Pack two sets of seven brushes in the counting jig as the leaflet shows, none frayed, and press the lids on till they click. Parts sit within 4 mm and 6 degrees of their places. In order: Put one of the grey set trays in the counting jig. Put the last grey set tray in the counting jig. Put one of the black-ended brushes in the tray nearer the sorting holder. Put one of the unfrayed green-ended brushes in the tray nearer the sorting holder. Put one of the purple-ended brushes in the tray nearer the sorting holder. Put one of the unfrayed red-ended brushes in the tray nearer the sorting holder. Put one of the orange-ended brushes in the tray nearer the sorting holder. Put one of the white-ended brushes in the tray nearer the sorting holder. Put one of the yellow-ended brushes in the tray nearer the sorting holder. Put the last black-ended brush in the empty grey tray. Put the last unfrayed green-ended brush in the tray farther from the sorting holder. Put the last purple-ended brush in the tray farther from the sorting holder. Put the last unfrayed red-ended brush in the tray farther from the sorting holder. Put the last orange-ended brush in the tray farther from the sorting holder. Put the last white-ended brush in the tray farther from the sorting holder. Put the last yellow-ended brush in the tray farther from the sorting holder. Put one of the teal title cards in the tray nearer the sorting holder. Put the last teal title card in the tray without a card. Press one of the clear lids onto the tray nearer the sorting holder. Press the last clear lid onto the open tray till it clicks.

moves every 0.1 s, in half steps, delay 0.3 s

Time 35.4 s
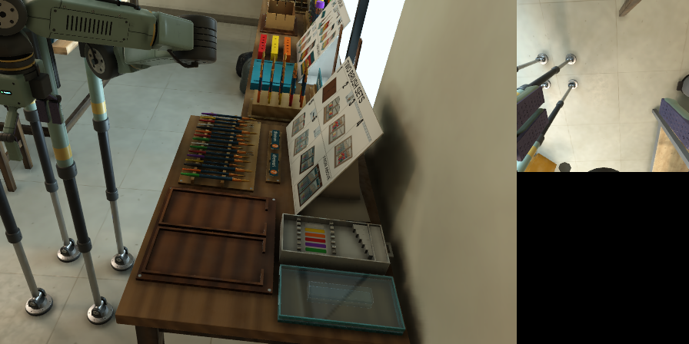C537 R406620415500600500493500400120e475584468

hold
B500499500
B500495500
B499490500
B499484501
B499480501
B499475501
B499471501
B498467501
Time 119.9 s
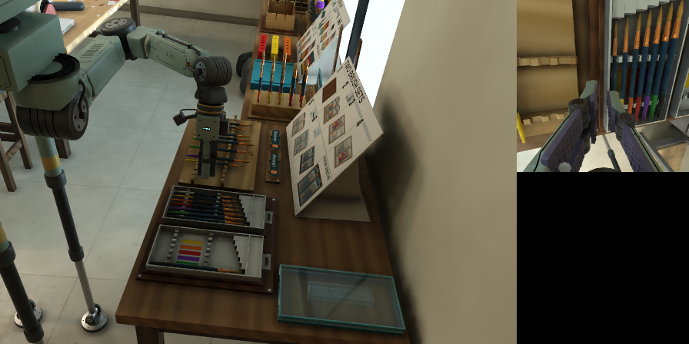C537 R484662459499596473496473404010e416613532

R505502616520500501500e465486499
R506500614519500499500e467484498
R506502614519500499500e471490498
R506504597517500500500e480494499
R504510576513500499500e487496499
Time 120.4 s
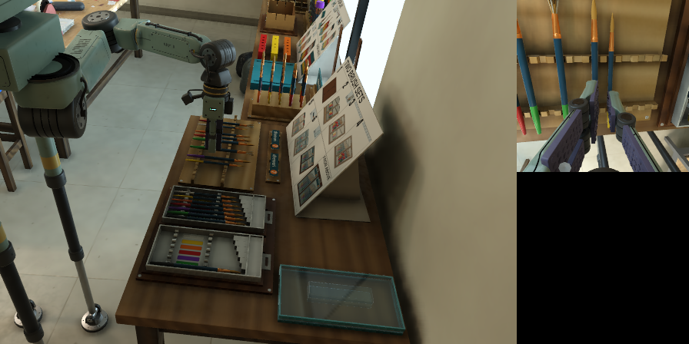C537 R485662488499599489496489401010e404609532

R502516544508500499500
R502520521
R501516504
hold
R500502500
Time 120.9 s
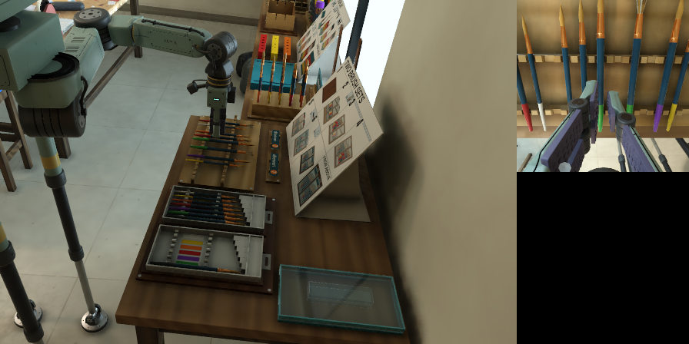C537 R486664507500600499496499400010e399608532

hold
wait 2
R502510499
R504520500
R503522501
R501516502
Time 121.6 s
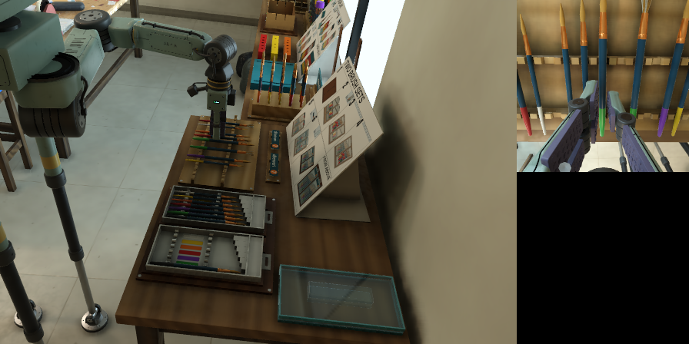C537 R486666508500600500496500400010e399609532

hold
R500504500
hold
R500500500502500499490
R500500500
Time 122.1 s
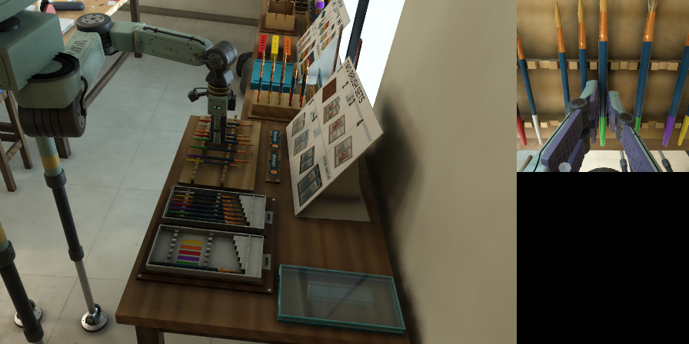C537 R487670508500600499496499400010e399612533

hold
hold
hold
hold
R500490500
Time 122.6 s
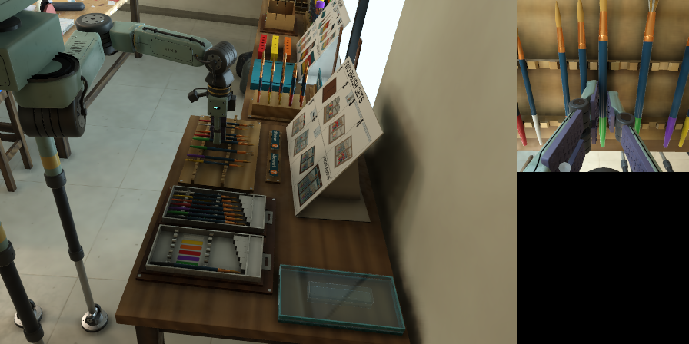C537 R486670508500600500496500400009e399612533

R499472498
R499460487498500501500
R499464470496500501500e507476497
R499476442492500501500
R497490415490500502500
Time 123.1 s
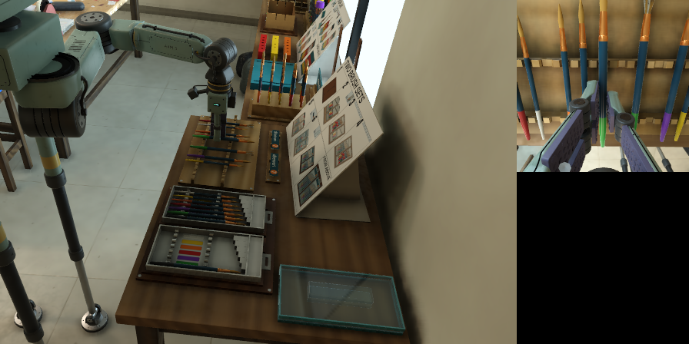C537 R486667507501600500496500400008e399611532

R494498397487500501500e530506501
R494502391487500501500e532500500
R494500391486500501500
R495500388486500501500
R495500390485500500500e548506496
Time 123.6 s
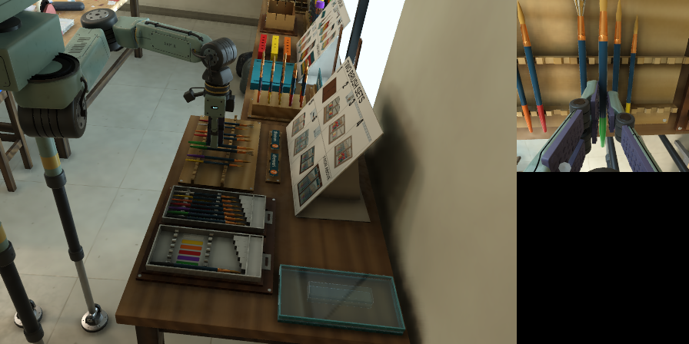C537 R486662488500600493496493400008e404608532

R495502388485500500500
R494500391486500501500
R495500390486500501500e565508490
R495500388485500500500e567502484
R495500388485500500500e570502481
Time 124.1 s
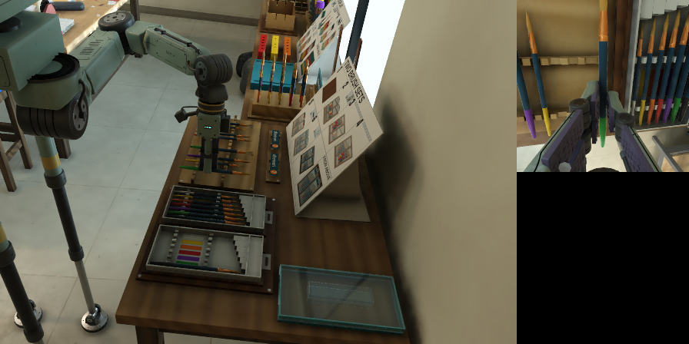C537 R484663460499598481496481402008e416609531

R494500391487500501500e574506480
R495500390486500501500e579506471
R495500390485500500500e579504465
R495500390485500500500e578504463
R494500393487500499500e579504456
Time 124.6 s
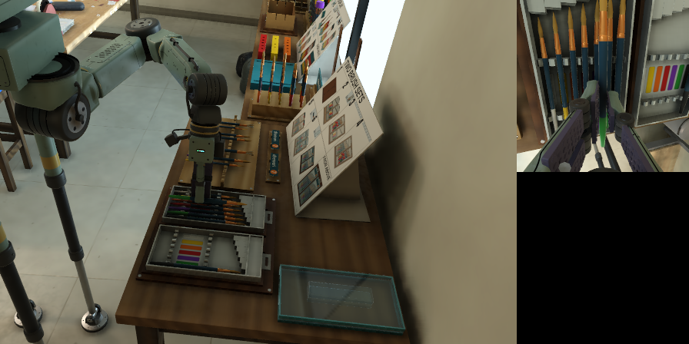C537 R482663431498596471496471405008e434609527

R494500393487500501500e580504451
R496504409487500501500e565504453
R499514432489500500500
R500520457493500498500
R501520480
